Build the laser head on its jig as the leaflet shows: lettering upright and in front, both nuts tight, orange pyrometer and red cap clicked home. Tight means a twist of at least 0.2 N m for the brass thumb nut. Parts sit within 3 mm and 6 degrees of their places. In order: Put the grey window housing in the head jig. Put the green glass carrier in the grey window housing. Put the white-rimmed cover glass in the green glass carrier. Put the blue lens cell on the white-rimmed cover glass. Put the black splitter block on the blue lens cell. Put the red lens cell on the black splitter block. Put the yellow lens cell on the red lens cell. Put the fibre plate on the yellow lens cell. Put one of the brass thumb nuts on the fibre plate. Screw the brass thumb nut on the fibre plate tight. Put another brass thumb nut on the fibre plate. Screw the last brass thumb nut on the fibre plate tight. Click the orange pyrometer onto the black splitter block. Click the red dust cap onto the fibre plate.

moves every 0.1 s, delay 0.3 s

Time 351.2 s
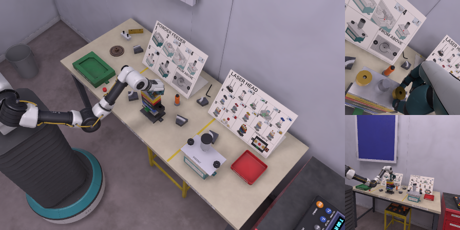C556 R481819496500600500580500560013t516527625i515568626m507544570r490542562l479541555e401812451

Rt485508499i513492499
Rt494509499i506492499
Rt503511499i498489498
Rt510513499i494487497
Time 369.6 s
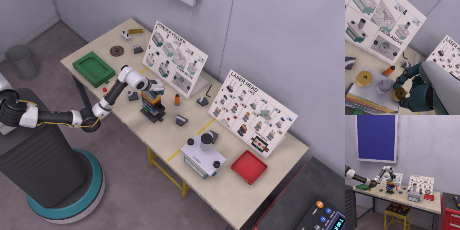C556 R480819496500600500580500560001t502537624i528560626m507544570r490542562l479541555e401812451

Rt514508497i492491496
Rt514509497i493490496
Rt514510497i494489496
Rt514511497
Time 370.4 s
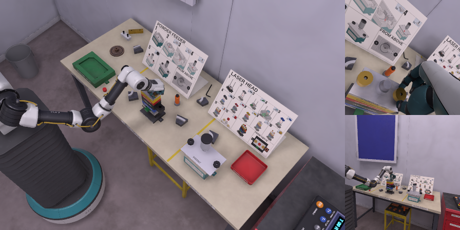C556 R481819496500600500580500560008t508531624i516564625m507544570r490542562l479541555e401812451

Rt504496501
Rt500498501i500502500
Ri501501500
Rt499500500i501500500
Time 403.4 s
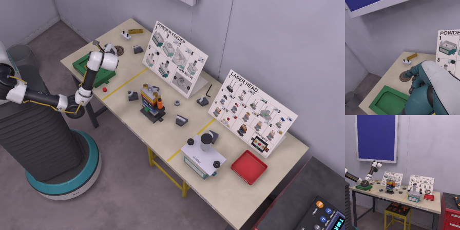C556 R408793542431560541552503585057t515496624i515593626m506543574r490540566l479539560e377819473

R493552496499505498500t500512500i500487500
R496553495499505498500t500512500i500489500
R499552494500505497500t500510500i500495500
R500552494500505497500t500499500i500499500
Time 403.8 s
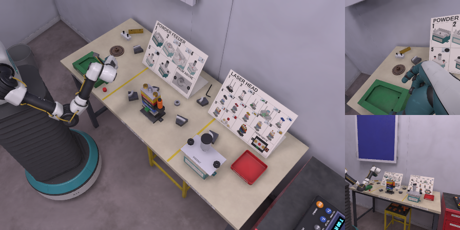C556 R406814540435562544558503581036t515510624i515580625m506543574r490540566l479539560e366831466

R501553493499506498500t501506499i501491499m500500499r500500499l500500499
R501552493499506498500t500502500i500498500m499500500r500500501l501500500
R500551493499506498500t500509499i500492499m500500499r500500499l500500499
R500546494499505498500t501519496i502484496m500500497r500500497l500500498
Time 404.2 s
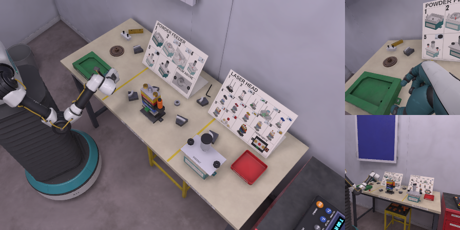C556 R407836537441564549564501577027t515516624i515574625m506543574r490540566l479539560e355838461

R500541495499504498500t499500500i500502500m500500501r500501500l500500501
R500535496499504498500i499507501r500500501l500500501
R500528496499503499500t499490502m500500502
R500515498
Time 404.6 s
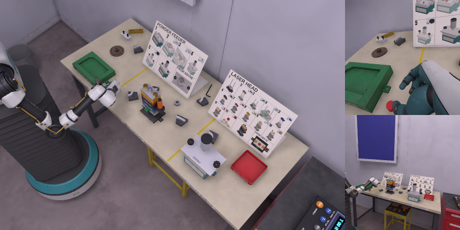C556 R407853535445566552569500573007t516530623i517562623m506543572r490540564l479539558e348841458

hold
hold
hold
hold
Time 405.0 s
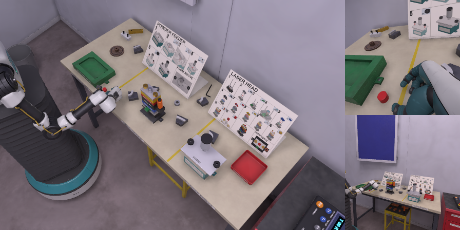C556 R408863534447567553571500570022t515521624i515573625m506543574r490540566l479539560e344843457

hold
hold
hold
R500498501
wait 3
R489503509
R480508518
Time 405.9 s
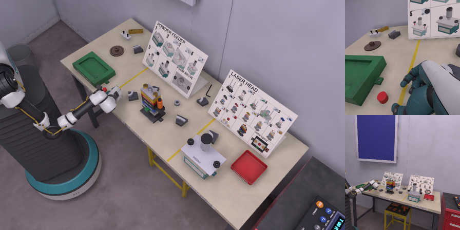C556 R408863534447567553571500570022t515521624i515573625m506543574r490540566l479539560e344843458

R476511523
R480511520
R486512514
R491512508
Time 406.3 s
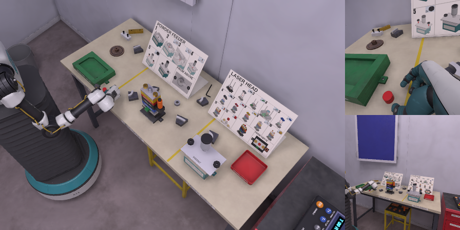C556 R403865538447567553571500570022t515521624i515573625m506543574r490540566l479539560e341845461

R495508503
hold
hold
hold
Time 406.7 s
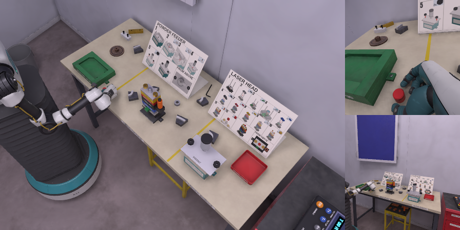C556 R398871543447567553571500571022t515521624i515573625m506543574r490540566l479539560e334847467

Rt500505500i500496500
hold
Ri500496500
Rt500504500i500496500
Rt500503500i500496500
Rt500503500i500496500
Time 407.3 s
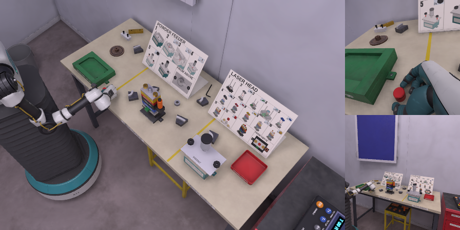C556 R398871543447567553571500570016t515525624i515570625m506543574r490540566l479539560e334847468

Rt500504500i500496500
Rt500504500i500496500
Rt500503499i500496499
Rt501512496i502488496m500500498r500501498l500500498
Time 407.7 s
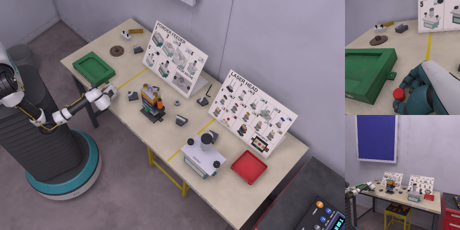C556 R398871543447567553571500570011t515529624i515566626m506543574r490540566l479539560e334847468

Rt502520493i503480493m500500497r500500497l501500497
Rt503523492i504478492m500500497
Rt502523492m500500497r500500497l501501497
Ri503478492m500500497r500500497
Rm500500497l500500498
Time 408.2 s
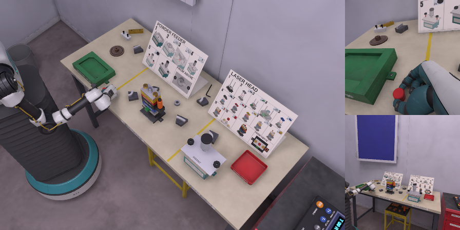C556 R398871543447567553571500570008t515530624i515564625m506543572r490540564l479539558e334847468

Rt503522492m500500497r500500497l500500498
hold
R500496501m500500497r500501497l500501498
R501487500500501500500
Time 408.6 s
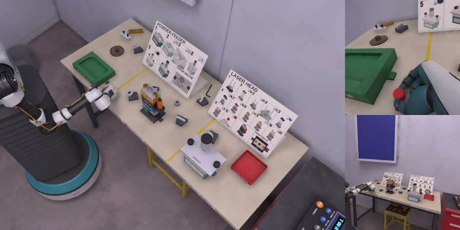C556 R398871543447567553571500570008t514531624i515564625m506543569r490540561l479540555e334847467

R503476498500502499500m500500497l500501498
R512468491500504499500m500501498r499501498
R522465483500507500500
R530464477500509500500
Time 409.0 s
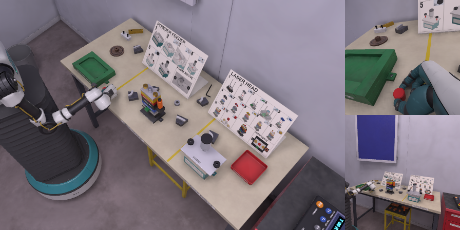C556 R399868543448567553572500570008t514531624i515564625m506543565r490541558l479540553e334847467

R534464475500511500500
R535465475500511500500m500501499r500502499l500501499
R535465475500511500500
R535465474500511500500
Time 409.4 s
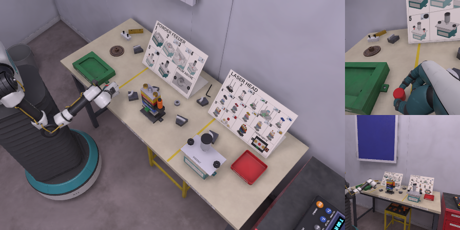C556 R409855536454567558578500562008t514531624i515564625m507544563r490542556l478541551e343843457

R535465474500512500500
R535465474500512500500
R535465474500511500500
R534465475500511500500
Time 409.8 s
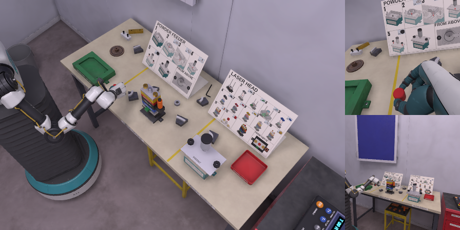C556 R424841526463567565587500549009t514531624i515564625m507545563r490543556l478542551e354836446

R534465475500511500500
R534466475500512500500
R535465475500512499500
R535465475500512499500
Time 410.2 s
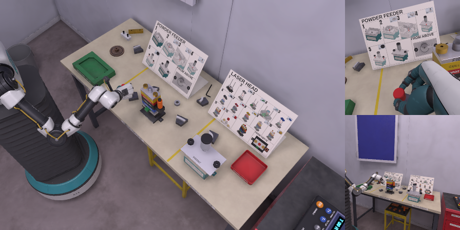C556 R439828515474567570594500535009t514531624i515564625m507545563r490543556l478542551e363827439

R534465475500511500500
R534465475500511500500
R533466475499511500500
R532468476499511499500
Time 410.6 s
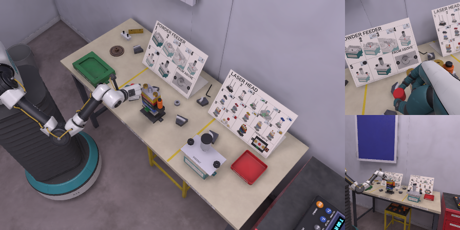C556 R454814505486567573598500519009t515531624i515564625m507545563r490543556l478542551e371818437

R528475479500510499500
R519494486500507500500
R510511492500504500500
R503513497
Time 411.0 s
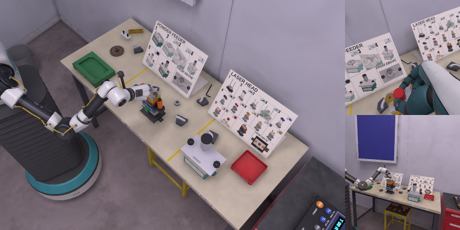C556 R469802495497567574600500504009t515531624i515564625m507545563r490543555l478542550e378811440

hold
hold
hold
hold
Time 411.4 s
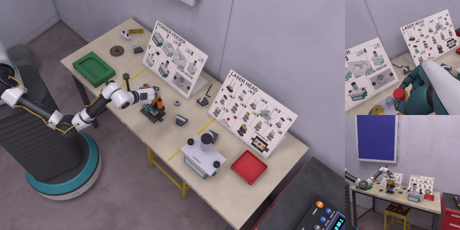C556 R473804492500567574600500499009t515531624i515564625m507545563r490543555l478542550e378811440

hold
R498498501
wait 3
R499502512
R500506522
R500508526
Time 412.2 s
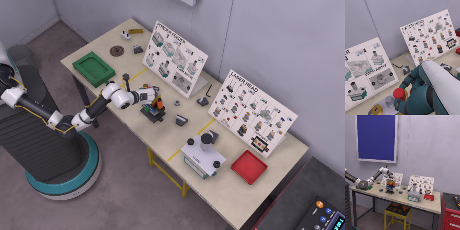C556 R473804492500567574600500499009t515531624i515564625m507545563r490543555l478542550e378811440

R500508522
R499509515
R498509507
R498505502
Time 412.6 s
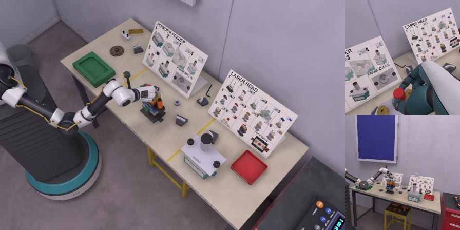C556 R474807499500567574600500499009t515531624i515564625m507545563r490543555l478542550e378815449

hold
hold
hold
hold
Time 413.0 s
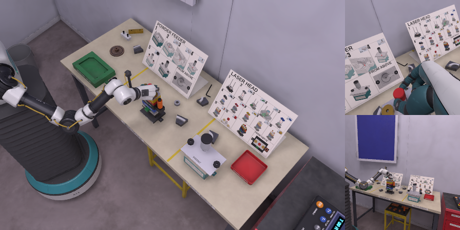C556 R474811502500567574600500499009t515531624i515564625m507545563r490543556l478542550e378816450

R499499501
R499501501
R498502501
R498503500
R498503500
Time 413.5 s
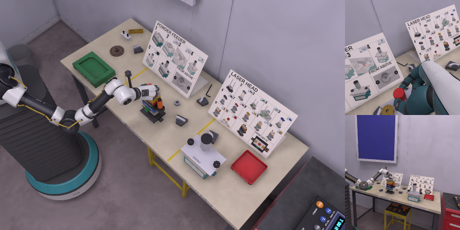C556 R474811502500567574600500499009t515531624i515564625m507545563r490543555l478542550e378816451

R498505500
R498506500500500501500
R499504501
hold
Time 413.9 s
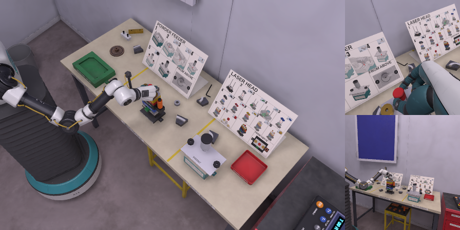C556 R474813502500567574600500499008t516531624i515564625m507545563r490543555l478542550e377817450

hold
hold
R499502501
R499504501
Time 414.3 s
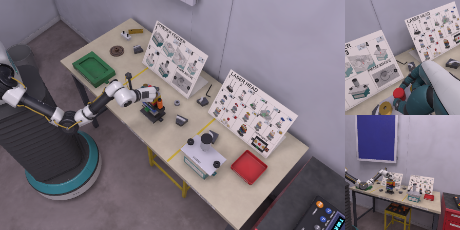C556 R474814502500567574600501499008t515531624i515564625m507545563r490543555l478542550e377817450

R499506501
R499507501
R499508502
R499508502
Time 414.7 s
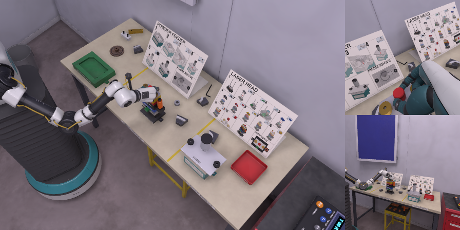C556 R474815502500567575600500499008t516531624i515564625m507545563r490543556l478542550e376817450

hold
hold
R499503502
R499500502t500521493i504477491
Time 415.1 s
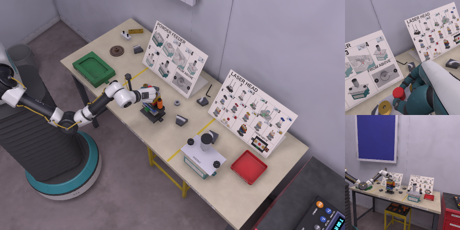C556 R473815502501566575600500499008t517531624i515564625m507545563r490543555l478542550e376818450

R499497503
R499495502
R499495502
hold
hold
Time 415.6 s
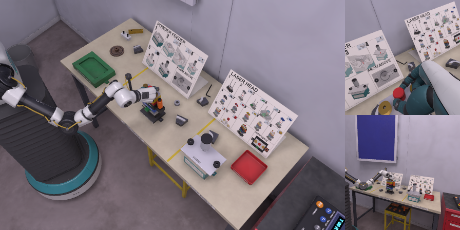C556 R474815502500567574600501499009t515530624i515563625m507545563r490543555l478542550e377817450

Rt502518494i503484494
Rt501506499i501494499
Rt500499500i500501500
Rt500497500i500503500
R498496502t500495500i500505500
Rt501482500i500518500m500499505r500498504l500498504
Rt501472500i500528500m500498507l500499503
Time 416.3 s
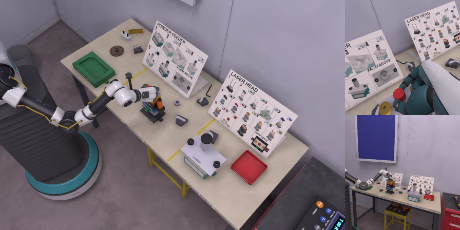C556 R474814502500567574600501499012t514528624i515565625m507545562r490543555l478542550e377817451

Ri500524500m500499508r500498507l501498506
Rm500500506l501499502
Rt500496500m500500505r500500503l501498503
Rt500499500r500500502l501499503
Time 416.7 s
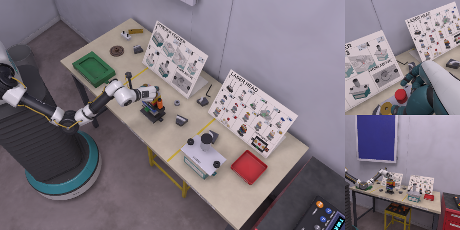C556 R474814503500567574600501499042t515508625i515586626m507544568r490541559l478541553e377817451

Rr500500502
Rr500500502
Rr500500502
R499496498l500501501
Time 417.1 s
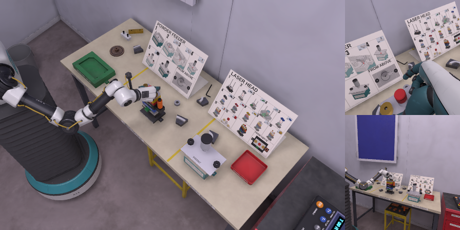C556 R474814502500567574600501499054t515499624i515594625m507543574r490541563l479538558e377817451

R499488490r500499501
R498477480
R498470469
R498467461
R498469457
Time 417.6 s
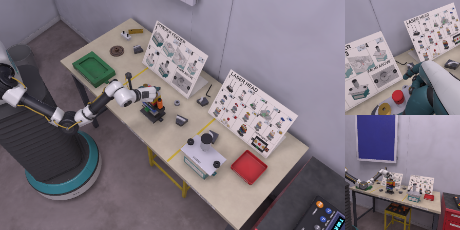C556 R474810498500567574600501499054t515499624i515594625m507543574r490540566l479539559e377815447

R497473458
R497477463
R498480469
R498484475
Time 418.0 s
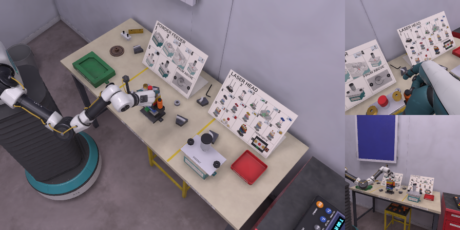C556 R474800484500567574600501499054t515499624i515594625m507543574r490540566l479539560e378808436

R498488481
R498492490
hold
hold
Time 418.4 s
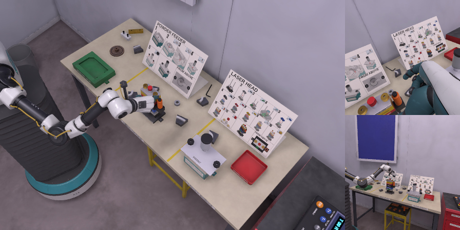C556 R473793471500567574600501499054t515499624i515594625m507543574r490540566l479539560e377799425

hold
hold
hold
R498498500
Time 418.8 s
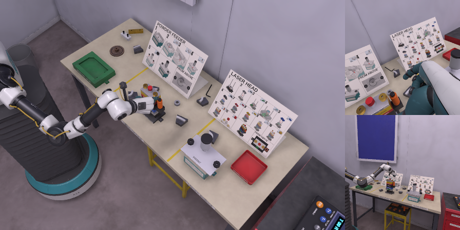C556 R473792470500567574600501499054t515499624i515594625m507543574r490540566l479539560e377798424

hold
hold
hold
hold
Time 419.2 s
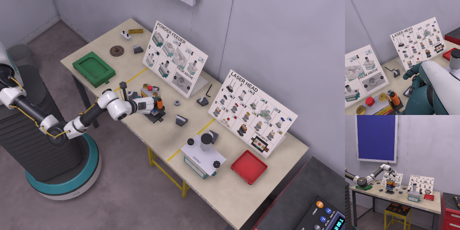C556 R473792470500567574600501499054t515499624i515594625m507543574r490540566l479539560e377798424

hold
hold
hold
hold
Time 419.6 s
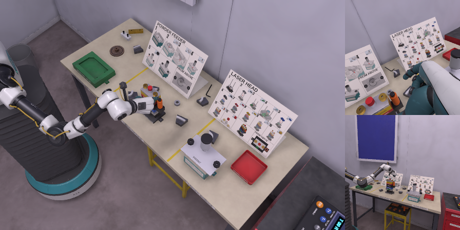C556 R473792470500567574600501499054t515499624i515594625m507543574r490540566l479539560e377798424

done
